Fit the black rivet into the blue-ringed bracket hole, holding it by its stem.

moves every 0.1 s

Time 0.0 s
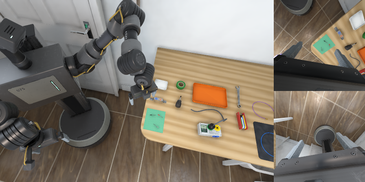C561 R410666278500600500408500462110e344583304 L507673335500600500592500538110e493597397

hold
R500497500 L500497500
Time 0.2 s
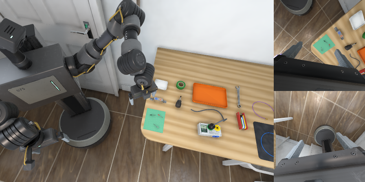C561 R410666278500600500408500462110e344583304 L507673335500600500592500538110e493597397

R500491500e500491500 L500491500e500491500
R499483500e500482500 L499482500e500482500
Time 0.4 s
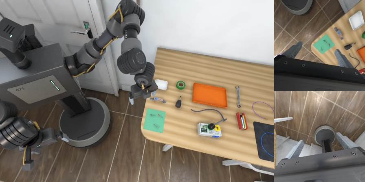C561 R410664278500600500408500462110e344582304 L507672335500600500592500539110e492595397

R499475500e500476500 L499475500e500476500
R499471500e499476502 L499471500e498474500
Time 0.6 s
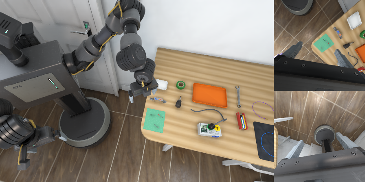C561 R410658278500600500408500462110e344577304 L507665335500600500592500538110e492590397

R500474500e500477502 L500474500e498476500
R500478500e500478500 L500478500e500478500
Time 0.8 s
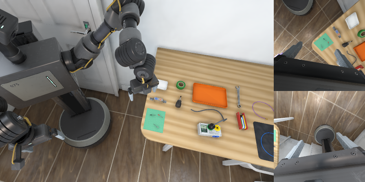C561 R410652278500600500408500462110e344572305 L507660335500600500592500538110e492585397

R500480500e500478499 L500480500e501479500
R500481500e500479499 L500481500e501479500
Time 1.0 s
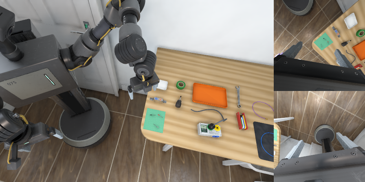C561 R410648278500600500408500462110e344568305 L507656335500600500592500538110e492581397

R500485500e501481498 L500485500e503482500
hold
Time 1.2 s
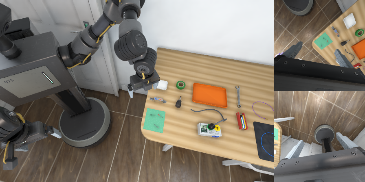C561 R410645278500600500408500462110e344564304 L507653335500600500592500538110e492577397

hold
hold
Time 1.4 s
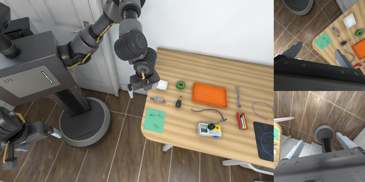C561 R410646278500600500408500462110e344563304 L507653335500600500592500538110e493577397

hold
hold
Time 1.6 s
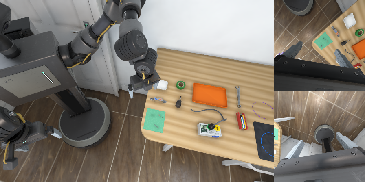C561 R410646278500600500408500462110e344563304 L507653335500600500592500538110e493577397

L501506499498506499460
L505515498496513499460
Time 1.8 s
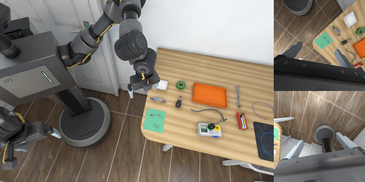C561 R410646278500600500408500462110e344563304 L507655335501600498594500533105e493577397

L510526497493523498460
L513534496491530498460
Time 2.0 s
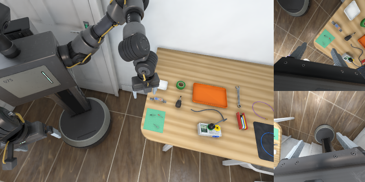C561 R410646278500600500408500462110e344563304 L509661334501600493599500516076e496581399

L514538495489534499460
L513537496489535501460
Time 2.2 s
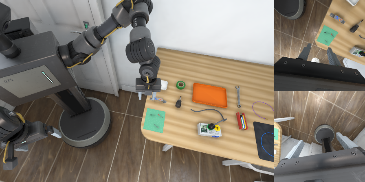C561 R410646278500600500408500462110e344563304 L512669333498599485600501492047e501588403

L513535496489535502500
L513534497490534502500
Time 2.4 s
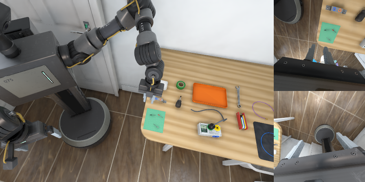C561 R410646278500600500408500462110e344563304 L515676332492597479594501467029e505595406

L512534497490535504500
L511533497490535505500
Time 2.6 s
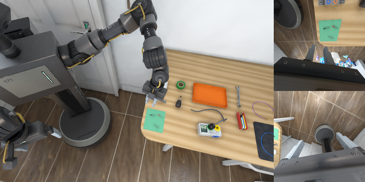C561 R410646278500600500408500462110e344563304 L517681332486596476587501450029e508602407

L511532498491534506500
L510531499492534507500
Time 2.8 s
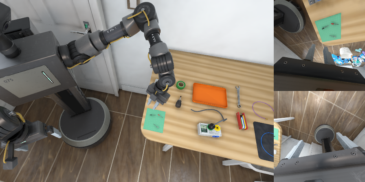C561 R410646278500600500408500462110e344563304 L519688331475594475572501431029e511606405

L509529499493534508500
L509529499494535509500
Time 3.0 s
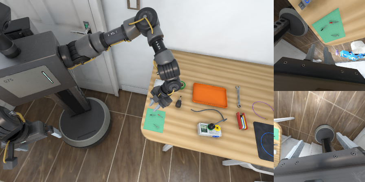C561 R410646278500600500408500462110e344563304 L521695331461590479548501412029e512607398

L508530499495535509500
L507530500496534509500
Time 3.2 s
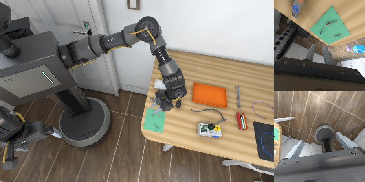C561 R410646278500600500408500462110e344563304 L523702331451586488525500403029e513608386

L506530500498528508500
L505530500499521506500
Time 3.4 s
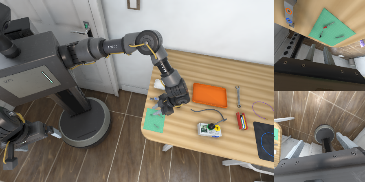C561 R410646278500600500408500462110e344563304 L524708331445583497506500400029e513611373

L503525501499512504500
L501518501
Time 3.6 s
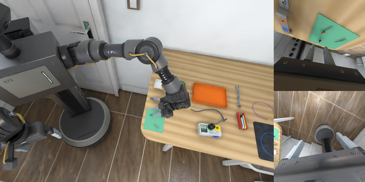C561 R410646277500600500408500462110e344563304 L525713331442582501499500400029e513616366

L500509501
L499503501500500499500
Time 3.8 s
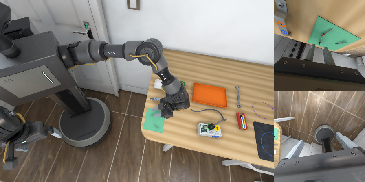C561 R410646278500600500408500462110e344563304 L525714331442582500499500400029e514618366

hold
hold
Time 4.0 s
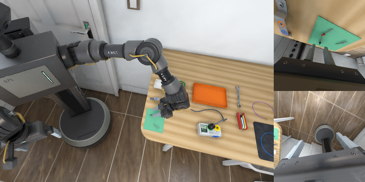C561 R410646278500600500408500462110e344563304 L525714331443582501499500400029e514618366

L500500499
hold
hold
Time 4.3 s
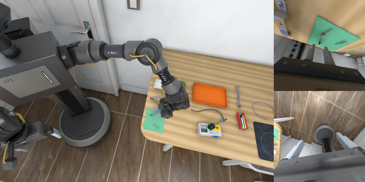C561 R410646278500600500408500462110e344563304 L525714331443582500499500400029e514618366

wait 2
L500501500500500500497
L500503500
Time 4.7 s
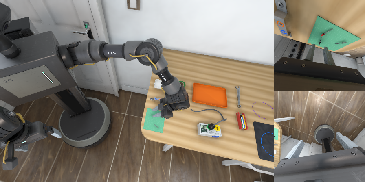C561 R410646278500600500408500462110e344563304 L525715331443582501499500400029e514618366

L500505500
L500506500500499500496
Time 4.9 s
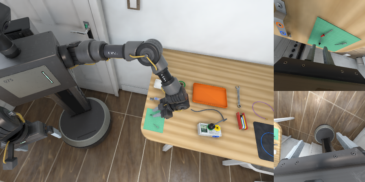C561 R410646278500600500408500462110e344563304 L525716331443582501499500400026e514619365

L500506500
L500506501500500500497
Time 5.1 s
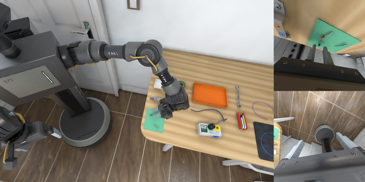C561 R410646278500600500408500462110e344563304 L525717331443582500500500400024e514620365

L500506500
L500506500500500500497
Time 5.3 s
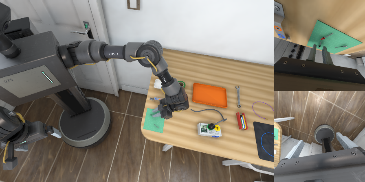C561 R410646278500600500408500462110e344563304 L525718331443582500499500400021e514621365

L500505500
L500504500500500500497
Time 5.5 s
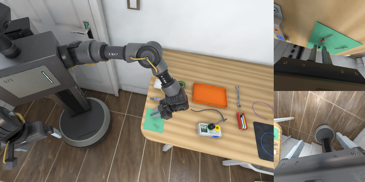C561 R410646278500600500408500462110e344563304 L525719331443582500499500400018e514622365

L500503500
L500503500500500500497
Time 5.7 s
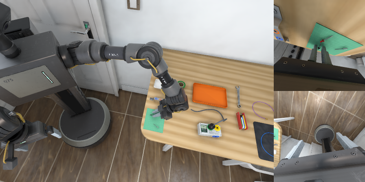C561 R410646278500600500408500462110e344563304 L525720331443582500499500400015e514622365

hold
L500502500500500500497
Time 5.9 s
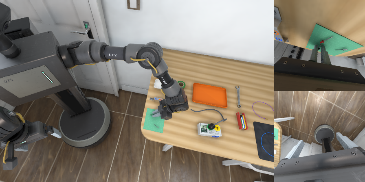C561 R410646278500600500408500462110e344563304 L525721331442582500499500400012e514623365

L500502500
L499503500
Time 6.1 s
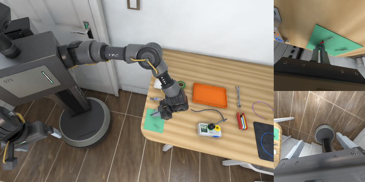C561 R410646278500600500408500462110e344563304 L525721331442582500499500400008e514623364

L500500500
hold
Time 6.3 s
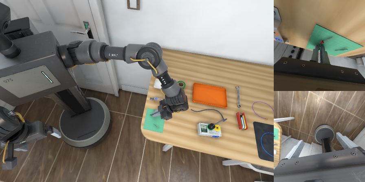C561 R410645278500600500408500462110e344563304 L525721331443582500499500400008e514623364

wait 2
L499500500
hold
